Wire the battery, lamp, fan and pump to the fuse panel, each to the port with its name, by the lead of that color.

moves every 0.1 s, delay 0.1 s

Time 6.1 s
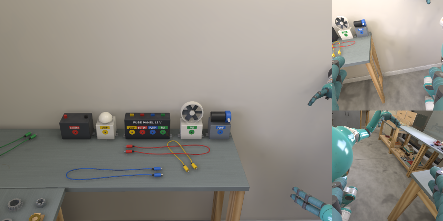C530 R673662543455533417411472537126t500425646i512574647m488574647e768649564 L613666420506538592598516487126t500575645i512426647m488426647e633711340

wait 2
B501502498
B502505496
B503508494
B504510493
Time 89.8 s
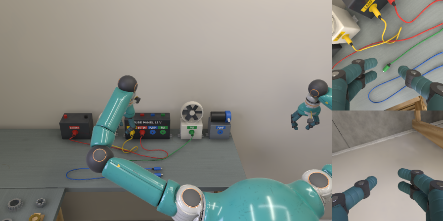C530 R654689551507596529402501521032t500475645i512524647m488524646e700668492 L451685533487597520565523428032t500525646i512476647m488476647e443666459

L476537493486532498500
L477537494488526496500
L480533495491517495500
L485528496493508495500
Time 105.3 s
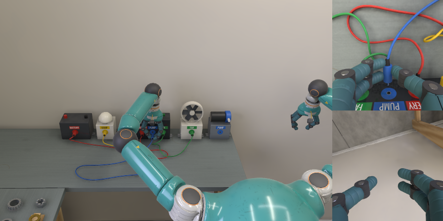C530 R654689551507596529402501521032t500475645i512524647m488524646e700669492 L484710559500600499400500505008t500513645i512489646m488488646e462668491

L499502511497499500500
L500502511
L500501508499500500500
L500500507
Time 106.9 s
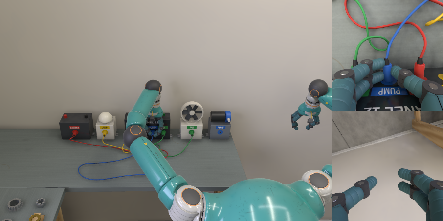C530 R654689550507595529402501521032t500475645i512524647m488524646e700669492 L483710566499600496400500505007t500513645i512488647m488488646e470669498

L500500499
Lt500486494i500512495m500511496
Lt500484492i500513494m500512495
Lt500488495i500510496m500509497
Lt500496499i500504499m500503499
L500498498t500501500i500499500m500499500
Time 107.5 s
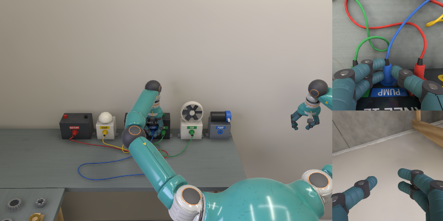C530 R654689551507596529402501521032t500475645i512524647m488524646e700669492 L483710566500600496400500505008t500513645i512488647m488488646e469669498

L500495496t500502500i500498500m500498500
L500491492t500503500i500496500m500497500
L501485483502503500500t500504500i500495500m500496500
L502482473504508501500t500509500i500489500m500491500
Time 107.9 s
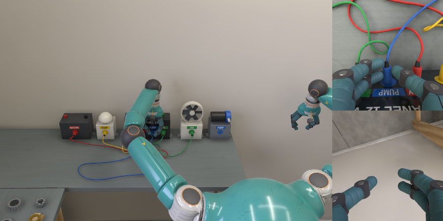C530 R654689551507596529402501521032t500475645i512524647m488524646e700669492 L483707564500600496400500505013t500516645i512486647m488486646e468668497

L502484463506518501500t500508500i500491500m500492500
L503488458506527502500m500493500e470493461
L503492455504533502500t500503500
L504496454501535502500
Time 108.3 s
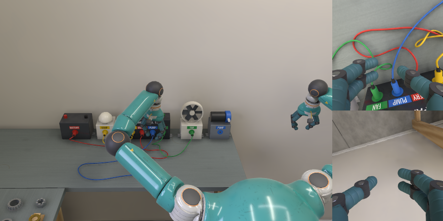C530 R654689551507596529402501521032t500475645i512524647m488524646e700669492 L485701547497600506407495535030t500524645i512477647m488477646e456665483

L504500454499535502500
L504503454497535502500
L504505455496535501500
L505507458495535500500
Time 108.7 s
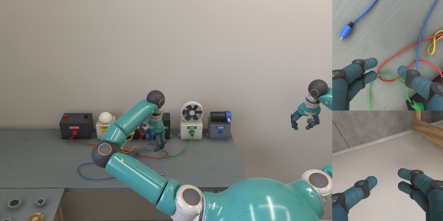C530 R654689551507596529402501521032t500475645i512524647m488524646e700669492 L487701527497600507438493578031t500525645i512476647m488476646e447666468

L504508462494534500500
L503509467495530500500
L503510472496523499500
L503511477497516499500
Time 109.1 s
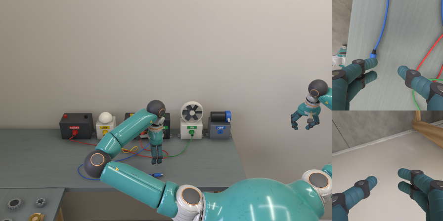C530 R654689551507596529402501521032t500475645i512524647m488524646e700669492 L488705511499600502481498598031t500525645i512476647m488476646e442668458

L502510485499508499500
L501508492
L500504497499500500500
hold
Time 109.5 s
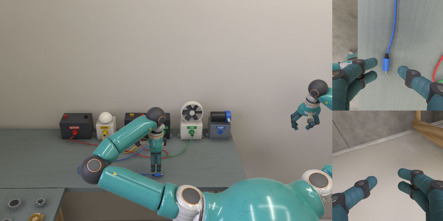C530 R654689551507596529402501521032t500475645i512524647m488524646e700669492 L489708505500600501491499600031t500525645i512476647m488476646e441669452

hold
L501509500t500498500i500503500m500503500
L503518500t500496499i500504499m500503499
L502522500500501500500t500498500i500502500m500503500
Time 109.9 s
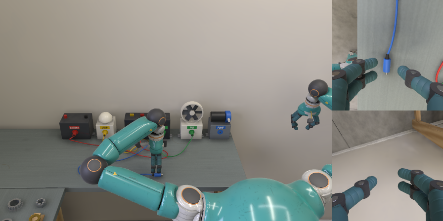C530 R654689551507596529402501521032t500475645i512524647m488524646e700669492 L490712505500600500491500600028t500523645i512478647m488478646e440670452

L501521500t500495499i500505499m500504499
L501516500t500500501i500500501m500501501
L500510500t500496499i500504499m500503499
Lt500502501i500498500m500499501
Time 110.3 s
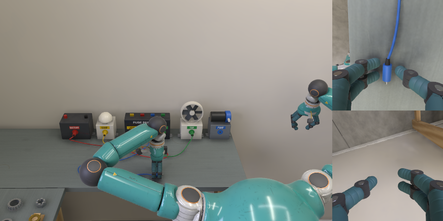C530 R654689551507596529402501521032t500475645i512524647m488524646e700669492 L490719505500600500492500600023t500521645i512480647m488480646e440671452

hold
Lt500503501m500498501
Lt500503501
L500502500t500497501i500504501m500503501
Li500504500
Lt500496500i500505500m500504500
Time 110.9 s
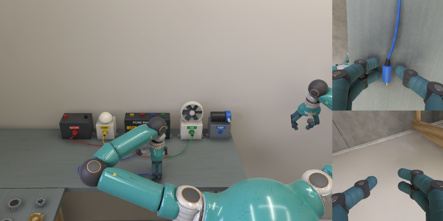C530 R654689551507596529402501521032t500475645i512524647m488524646e700669492 L490719505500600500492500600023t500520646i512480647m488481647e440671452

Lt500494500i500506500m500505500
Lt500494500m500506500
Lt500494500i500505500
Lt500494500i500506500m500505500
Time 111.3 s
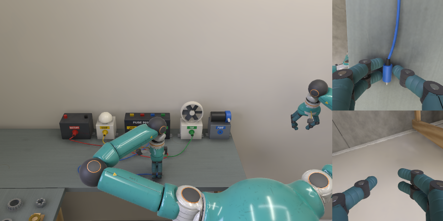C530 R654689551507596529402501521032t500475645i512524647m488524646e700669492 L490719505500600500492500600013t500516646i512486647m488485647e440671452

Lt500498500i500506500m500501500
Lt500494498i500503499m500504499
L499503499t500487494i500507496m500509496
Lt500481491i500512494m500514494
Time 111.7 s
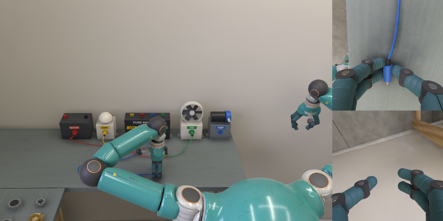C530 R654689551507596529402501521032t500475645i512524647m488524646e700669492 L490719505500600501492499600010t500515646i512488647m488487647e440671451

Lt500481490i500514493
L500501500t500482491m500514494
L501496500
L503490502500499500500
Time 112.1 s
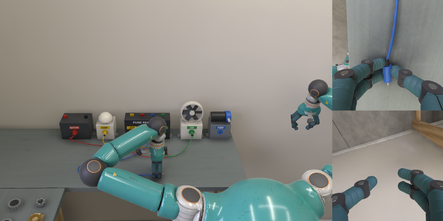C530 R654689551507596529402501521032t500475645i512524647m488524646e700669492 L490719505500600500492500600007t500513645i512489646m488488646e440671452

L512481507501497499500t500488495i500509496m500510496e505492513
L523476512501493499500e509488524
L534477518503483499500
L542481522505475498500
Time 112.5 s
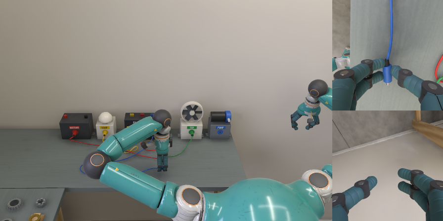C530 R654689551507596529402501521032t500475645i512524647m488524646e700669492 L497711508501600501483499599008t500513645i512489646m488487646e442668457

L546486525506472497500
L547490526507471496500
L547493527509471494500
L548495528509471492500e526489531
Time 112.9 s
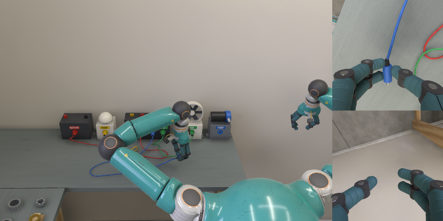C530 R654689551507596529402501521032t500475645i512524647m488524646e700669492 L520705521504599513440492579008t500513645i512489646m488487646e454662479

L547497528509473490500t500487494i500510496m500511496e526489527
L547499529508473488500t500485493i500512495m500512495e527492526
L546500530503474487500t500483492i500513494m500514494e527496526
L544502532497474486500t500482492i500514494e531499528
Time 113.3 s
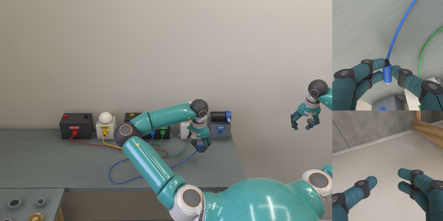C530 R654689551507596529402501521032t500475645i512524647m488524646e700668492 L538704532511597524415497553007t500513645i512489646m488487646e463659488

L541504533491475483500
L538506532486478479500
L531508531483484478500
L525509531482490478500
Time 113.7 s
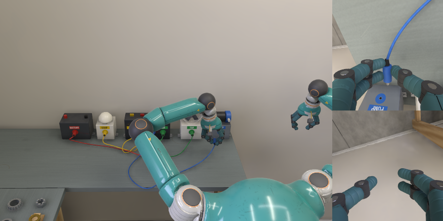C530 R654689551507596529402501521032t500475645i512524647m488524646e700668492 L556705546529595514405527518007t500512645i512489646m488487646e476661500

L519509528487495483500
L514509524492498488500
L508506517496500494500t500485493i500512495m500513495
L503505511t500488495i500510496m500511496
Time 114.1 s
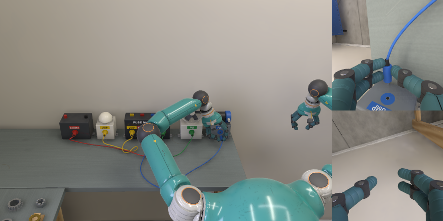C530 R654689551507596529402501521032t500475645i512524647m488524646e700668492 L564709558549587500413549505007t500512645i512489646m488487646e483671507

hold
L500501501
hold
hold
L499499508
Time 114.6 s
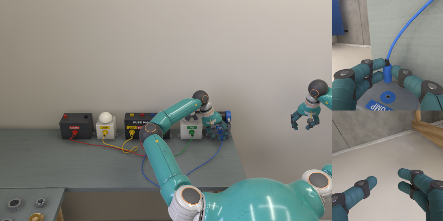C530 R654689551507596529402501521032t500475645i512524647m488524646e700668492 L565710560549587499413549505008t500513645i512489646m488487647e485673509

L499499515
L500500514
L500500510
L500500508
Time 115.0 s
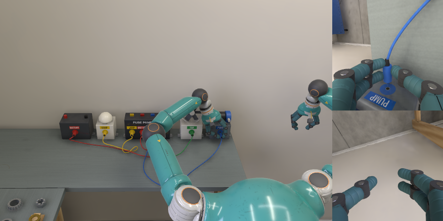C530 R654689551507596529402501521032t500475645i512524647m488524646e700668492 L564710564549587499413549505008t500513645i512489646m488487647e488673510

L500500508
L499500508
L498500509t500487494
L498500510t500485493i500512495m500513494
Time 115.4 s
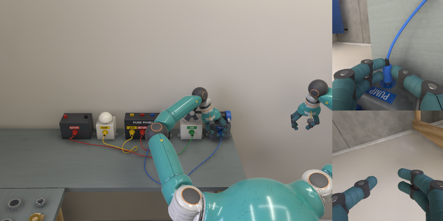C530 R654689551507596529402501521032t500475645i512524647m488524646e700668492 L564710567549587499413549505008t500513645i512489646m488487647e491673511

L498500510t500483492i500513494m500514494
L498500508i500514494m500515493
Lm500515494
hold
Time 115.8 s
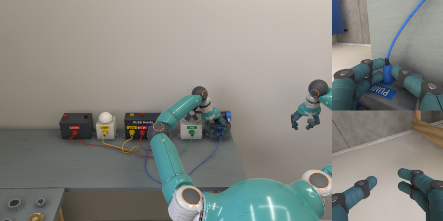C530 R654689550507595529402501521032t500475645i512524647m488524646e700668492 L564710568549587498413549506007t500513645i512488646m488488646e493674512

Lt500482491m500514494
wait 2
L499500503
L500500499
L500500499
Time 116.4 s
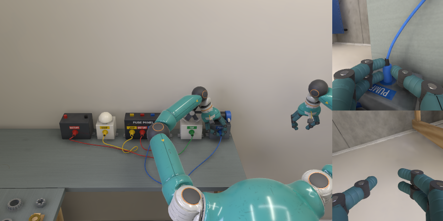C530 R654689551507595529402501521032t500475645i512524647m488524646e700668492 L564710568549587499413549506007t500512645i512489646m488488646e492674512

hold
Lt500487494i500509496m500510496
hold
Lt500490496i500507497m500508497
L500499499t500497499i500503499m500503499
L500498499t500501500i500499500m500499500
L500495497t500502500i500498500m500498500
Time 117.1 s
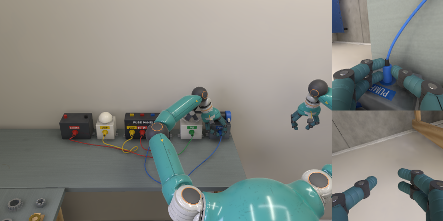C530 R654689551507596529402501521032t500475645i512524647m488524646e700668492 L564710568549587500413549505010t500514646i512488646m488487647e491673511

L500491494t500503500i500497500m500497500
L500482488501500501500t500503499i500495500m500496500
L500475482503499504500t500512499i500488500m500488500
L501469474506498510500t500519500i500481500m500481500
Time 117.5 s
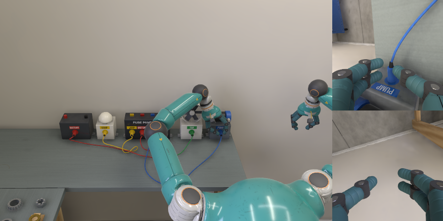C530 R654689551507596529402501521032t500475645i512524647m488524646e700668492 L564704564548588501412548506016t500517645i512484646m488484647e490671510

L502466468509497515500t500523500i500476500m500477500
L502467467510497517500
L501471469510497517500
L501478475509498515500t500504500
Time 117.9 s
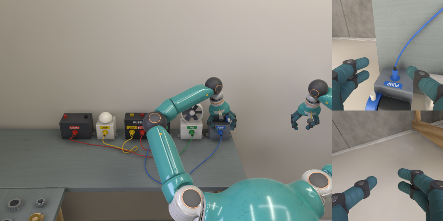C530 R654689551507596529402501521032t500475645i512524647m488524646e700668492 L565690551528595515404527507061t500540645i512462647m488462647e489657504

L502484481507498513500
L501490487504498509500
L501494492502499505500
L500497496
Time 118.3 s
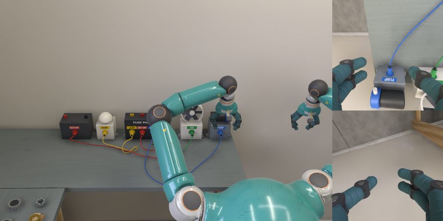C530 R654689551507596529402501521032t500475645i512524647m488524646e700668492 L565684543511596524401510506065t500542645i512459646m488459647e494646499

hold
hold
hold
hold
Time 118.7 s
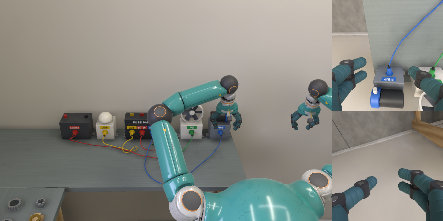C530 R654689551507596529402501521032t500475645i512524647m488524646e700668492 L565683543511596524401510506065t500542645i512459646m488459647e494646499

hold
hold
hold
hold
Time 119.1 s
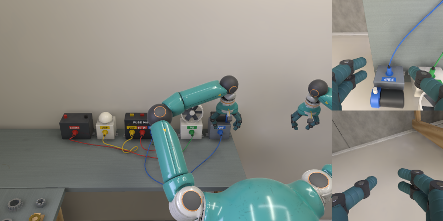C530 R654689551507596529402501521032t500475645i512524647m488524646e700668492 L565683543511596524401510506065t500542645i512459646m488459647e494646499

done
